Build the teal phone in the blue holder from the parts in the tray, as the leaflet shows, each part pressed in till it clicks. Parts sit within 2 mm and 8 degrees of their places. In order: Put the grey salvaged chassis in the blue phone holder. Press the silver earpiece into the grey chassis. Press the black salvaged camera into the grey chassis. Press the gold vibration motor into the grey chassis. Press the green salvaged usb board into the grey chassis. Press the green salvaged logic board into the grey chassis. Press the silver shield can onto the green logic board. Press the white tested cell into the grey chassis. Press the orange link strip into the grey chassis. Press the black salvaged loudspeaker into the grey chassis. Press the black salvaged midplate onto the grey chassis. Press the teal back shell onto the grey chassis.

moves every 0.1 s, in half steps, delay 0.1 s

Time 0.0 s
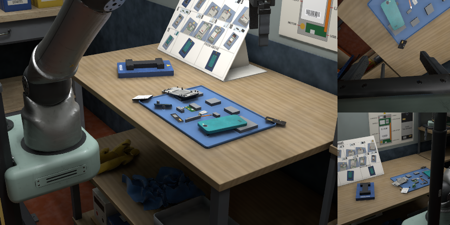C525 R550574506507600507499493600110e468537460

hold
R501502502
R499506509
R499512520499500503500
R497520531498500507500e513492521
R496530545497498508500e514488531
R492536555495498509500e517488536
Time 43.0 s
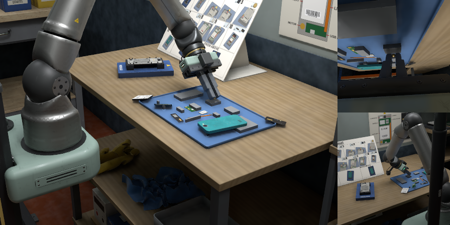C525 R532631549538571441584500554008e459523549

R500506500
hold
R500502500500500500507
hold
hold
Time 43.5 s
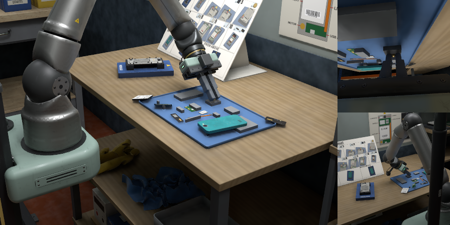C525 R532632550538571441584500554014e459524550

hold
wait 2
R500484500501496502500
R498468501501490504504
R496466501505472507500
R497474503508452510500
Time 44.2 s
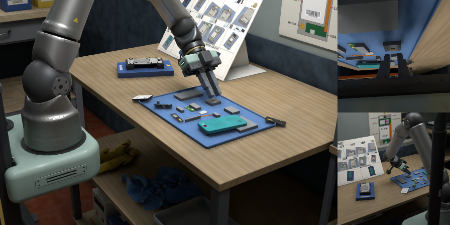C525 R532628550539572442582500557016e457521547

R495478504507444508500
R494486507506444504500
R498498507503442501500
R501512504501444497500
R504522500501458497500
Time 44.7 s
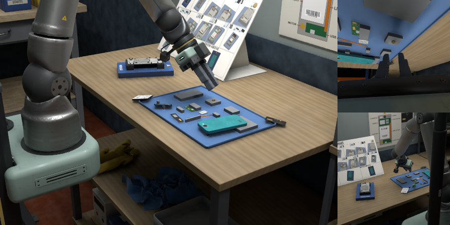C525 R531624551558577471544501590018e446513532

R504526500501472497500
R504518500499486498500
hold
R500500500
hold
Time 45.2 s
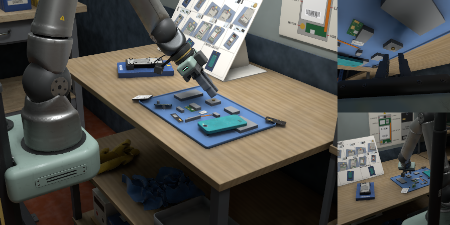C525 R532628551564575486522500598018e446513531

hold
R502508499
R504516499
R506516500
R504512499
R502506499
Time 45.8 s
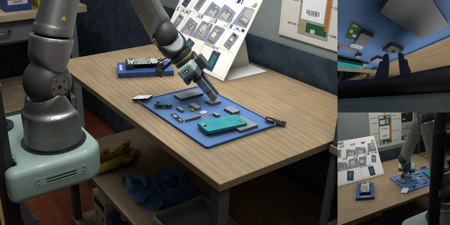C525 R533631551564575486522500598018e448514533

R500502500
hold
R500500500500500500496
R500500500
R500500500500500500496
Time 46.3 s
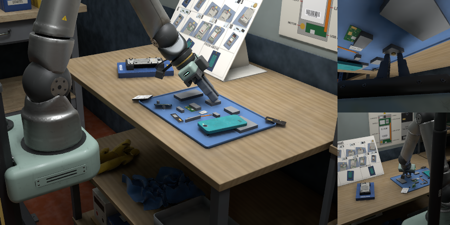C525 R533632551564575486522500598014e449514534

hold
R500500500500500500497
hold
hold
hold
R500500500500500500497
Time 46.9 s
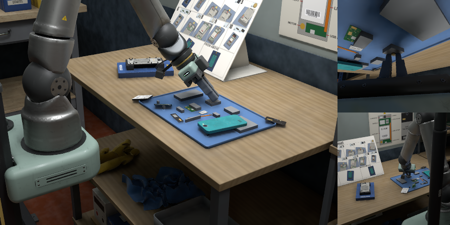C525 R533632551564575486522500598008e449514534

hold
hold
R500480500
R497458503
R482450520500498500500
R465454542500494500500
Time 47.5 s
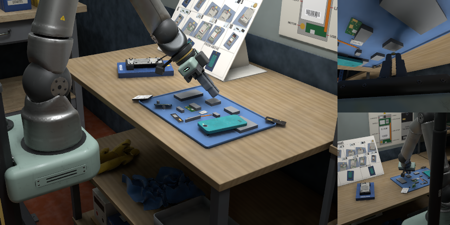C525 R533627551564575486522500598008e446513531

R447464562500492500500
R435478575501492502500
R431490581501490502500
R429496582500488500500
R429500582500488500500
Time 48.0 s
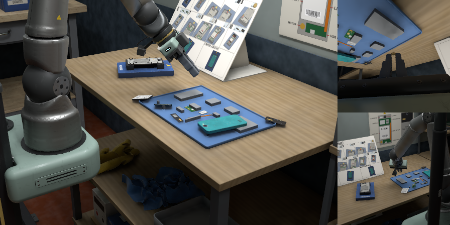C525 R518619568565576491514500599008e436510526

R430502584500488500500
R430502584500488500500
R429500582500486500500
R429500582500486500500
R430500584500486500500
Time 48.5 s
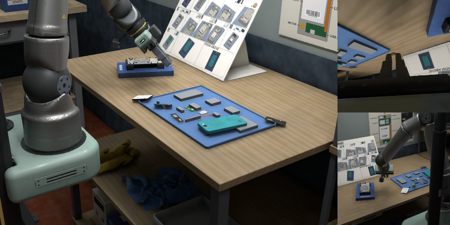C525 R498619591566575499502500600008e434511532

R430500584500488500500
R431500581502488499500
R430500579502490499500
R435498575500492500500
R446502564499492498500
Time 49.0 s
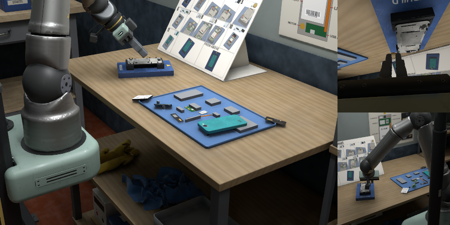C525 R478619614566575506491500600008e433514543

R457510549
R476522527500496500500
R493530509
R502518499
hold
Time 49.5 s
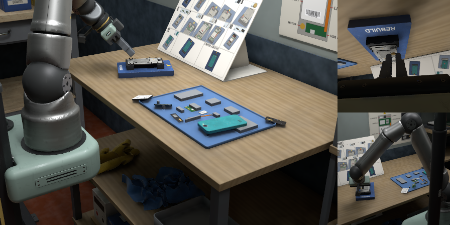C525 R469623625566575509486500599008e433518553

hold
R500500500
R500502500
R500504500502500499500
R500506500
R500504500501500497500
